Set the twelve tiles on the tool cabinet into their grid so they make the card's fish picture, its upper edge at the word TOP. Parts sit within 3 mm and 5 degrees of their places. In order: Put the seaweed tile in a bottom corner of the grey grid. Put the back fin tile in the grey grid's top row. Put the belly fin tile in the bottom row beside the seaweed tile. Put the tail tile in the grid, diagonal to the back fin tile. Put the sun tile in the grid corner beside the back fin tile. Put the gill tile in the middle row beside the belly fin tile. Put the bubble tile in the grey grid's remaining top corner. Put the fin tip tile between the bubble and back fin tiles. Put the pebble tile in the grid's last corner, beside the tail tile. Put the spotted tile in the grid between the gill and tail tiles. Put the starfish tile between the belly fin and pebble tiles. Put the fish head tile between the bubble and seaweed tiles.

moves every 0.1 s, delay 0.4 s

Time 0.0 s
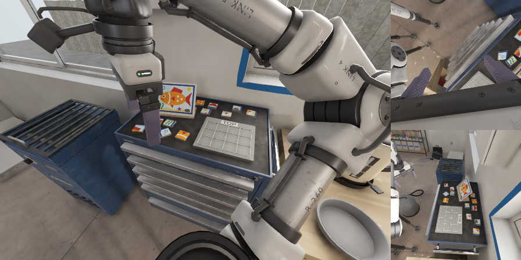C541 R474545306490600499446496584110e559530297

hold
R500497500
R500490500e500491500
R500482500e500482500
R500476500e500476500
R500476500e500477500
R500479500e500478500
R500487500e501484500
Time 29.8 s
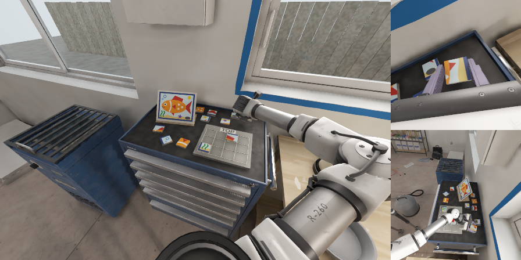C541 R570613406545564562581501441049e579555288

R473500469499521500500
R473500469500521500500
R472500469500520500500e482498521
R472501469499520500500
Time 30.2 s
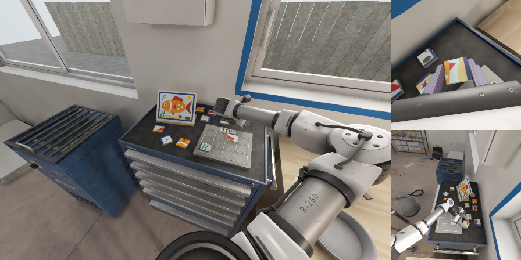C541 R559613394560565547561501421049e575553294

R472501469499520500500e480496520
R472501469499521500500e478492519
R472500469499521500500e476487517
R472500469499521500500e474483515
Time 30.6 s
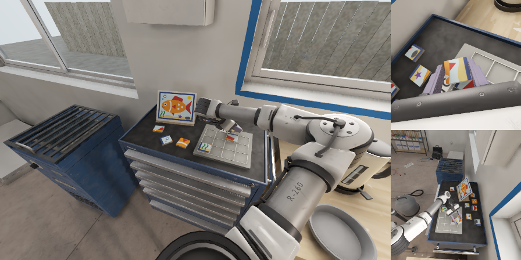C541 R547612380572564526533501406049e567552304

R472500470499520500500e474482513
R474502472499520500500e478490512
R477506475500520501500e483497511
R483511481500518500500e487501510
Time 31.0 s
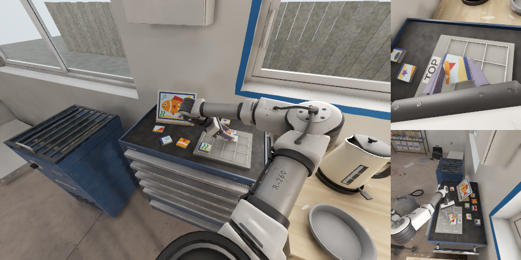C541 R537613369576564507509500400049e560549309

R489514488499514500500e488501509
R494511494499508500500e492501506
hold
hold
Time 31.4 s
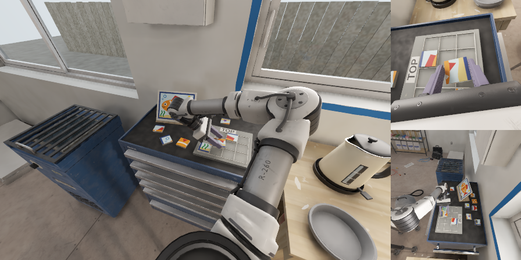C541 R527613357575564485481500402049e551544314

hold
R502503501e499497499
R503506501e497496500
R502508501e495495501
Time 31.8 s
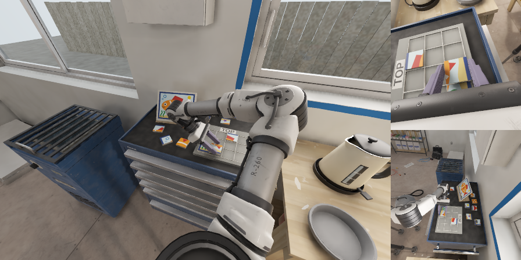C541 R524617354573564475468500405049e548545317

R501508501e495496501
R500506501e496498501
R500503500
hold
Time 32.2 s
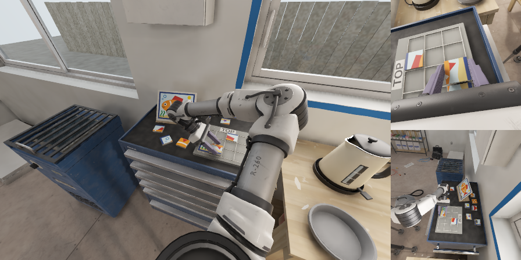C541 R525619354573564475468500405049e547544317

hold
R500501500500500500510
R500501500500500500507
R500500500
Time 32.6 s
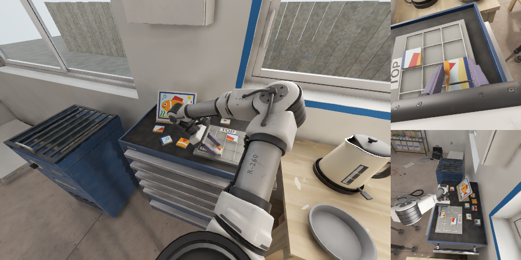C541 R525621354573564475468500405049e546543317

hold
hold
hold
hold
hold
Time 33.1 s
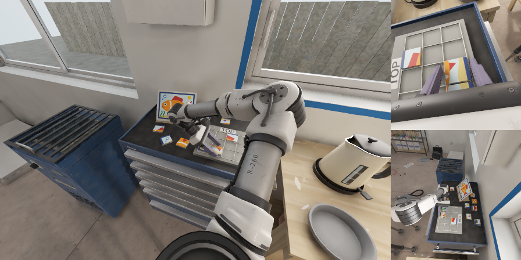C541 R525621354573564475468500405056e546543317

R500491500500500500505
R500483501
R500479508500496500500
R501481516500491500500
R501488526500485499500
R502495533500482499500
R502500537500481499500
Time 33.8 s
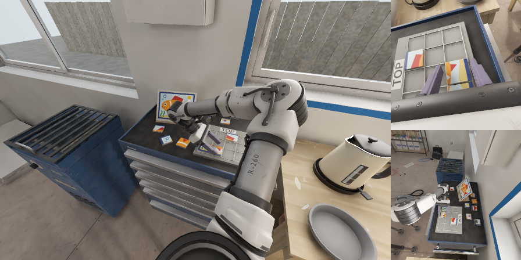C541 R525618354573564475468500405056e546541316

R501500537501481499500
R501500537501481499500
R501500537501481499500
R501501537500481499500e506510502
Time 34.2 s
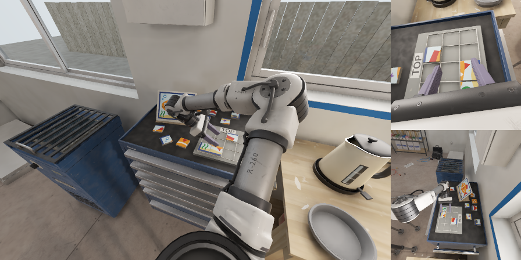C541 R525613364576564489486500401061e544538316

R501500537500480500500e510513502
R502500537501481500500e511513501
R501500537501481499500e512514500
R501501536501481499500e513517500
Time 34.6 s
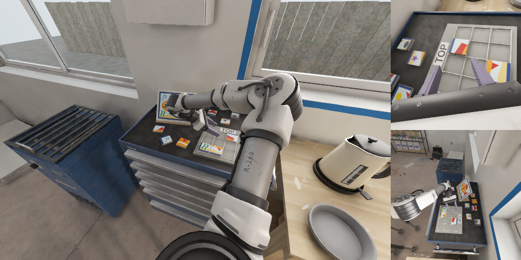C541 R526612379577563510512500401061e542539317

R501500537501480499500e515519499
R502500537501480500500e513514498
R501500537501481500500e510509497
R501500536501481500500e507505497
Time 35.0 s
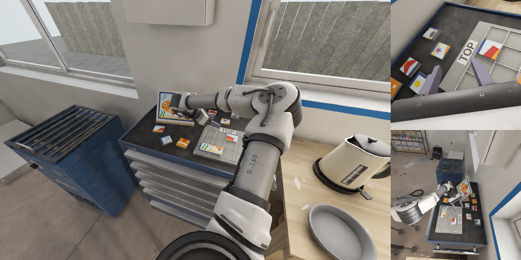C541 R526613394573562530538500408061e546545318

R500500536502481499500
R501499536502481500500
R501500536501481500500
R501503533501480500500
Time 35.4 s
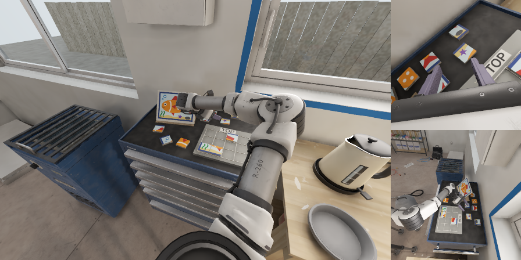C541 R526613409562561549562500422061e550550318

R500507529501481500500
R501512522501484500500
R500515515501487500500
R500511507501492500500
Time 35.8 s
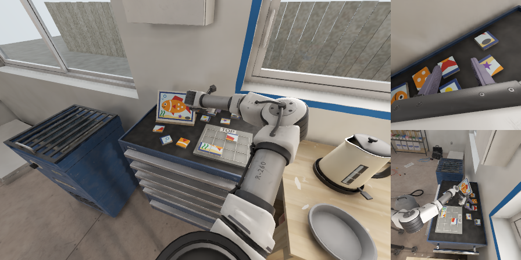C541 R526612424548560564580500441061e553553317

hold
hold
hold
R498509499500499501500
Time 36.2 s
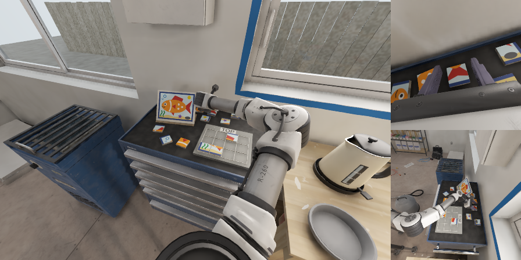C541 R526616434532559574592500461061e556558316

R497516498
R498517498500499500500e500506502
R498511499
R499506500
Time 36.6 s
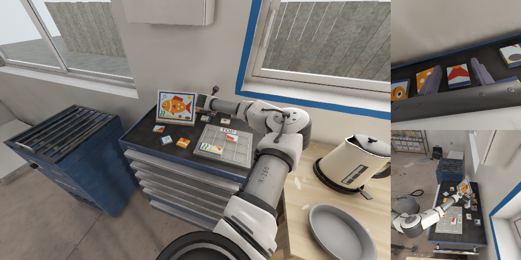C541 R526618434529559575593500464061e557559316

R500504500500500500460
R501502500500500500460
R500501500500500500460
R500500500500500500460
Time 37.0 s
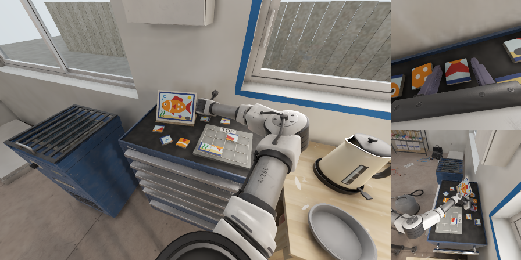C541 R525624433528559576594500465061e557561317

R500500500500500500490
R500500500500500500490
R500500500500500500490
hold
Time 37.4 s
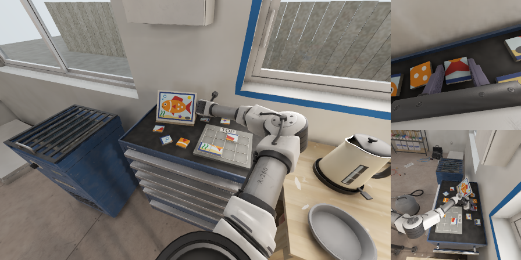C541 R525624433528559576594500465049e557561317

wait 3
R500490500
R500480499500499500500
R503473492500495500500
R505473484500490500500
R509480476500485500500e527479467
R511490470500482500500e534489460
R512497467500480500500e538502456
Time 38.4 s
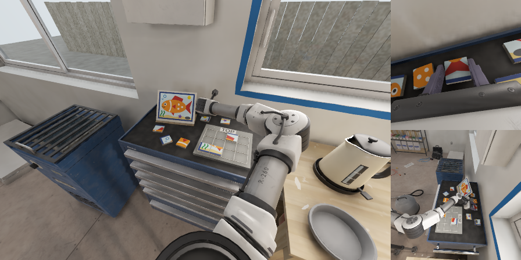C541 R525621433528559576594500465049e557559316

R512499467500480500500e534502456
R512500467500480500500e527497457
R512500467500480500500e524498457
R512501466500479500500e520498458
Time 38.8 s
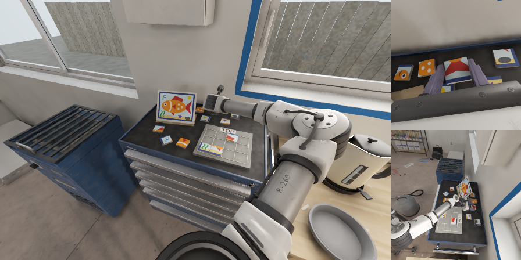C541 R529613423511559580599500487049e571553299

R512501467500479500500e516498461
R511501468500481500500e516508464
R511500470500482500500e519528466
R511500469500481501500
